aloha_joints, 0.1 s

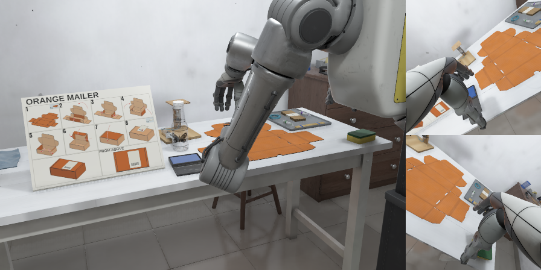R joints 10 14 -15 136 3 -107 23, 501 -235 919, 0 0 -100, 100 0 0, 104, tips 9 -10 133, 25 112 135, 7 113 135, -11 113 131. L joints 15 20 -24 143 6 -115 37, 477 207 954, 0 0 -100, -100 0 0, 104, tips 9 10 133, 25 -112 135, 6 -113 135, -11 -113 131. Torso joints 752. Base. Camera -555 670 1263, 89 -31 -32, -34 -94 -3
[0.254, 0.355, -0.421, 2.500, 0.111, -2.002, 0.638, 1.00, 0.009, 0.010, 0.133, 0.025, -0.112, 0.135, 0.006, -0.113, 0.135, -0.011, -0.113, 0.131, 0.174, 0.240, -0.267, 2.376, 0.059, -1.860, 0.408, 1.00, 0.009, -0.010, 0.133, 0.025, 0.112, 0.135, 0.007, 0.113, 0.135, -0.011, 0.113, 0.131, 0.752, 0.000, 0.000, 0.000]

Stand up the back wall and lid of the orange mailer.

[0.261, 0.355, -0.421, 2.504, 0.113, -2.012, 0.641, 1.00, 0.009, 0.010, 0.133, 0.025, -0.112, 0.135, 0.006, -0.113, 0.135, -0.011, -0.113, 0.131, 0.180, 0.243, -0.266, 2.380, 0.062, -1.868, 0.411, 1.00, 0.009, -0.010, 0.133, 0.025, 0.112, 0.135, 0.007, 0.113, 0.135, -0.011, 0.113, 0.131, 0.727, 0.000, 0.000, 0.000]
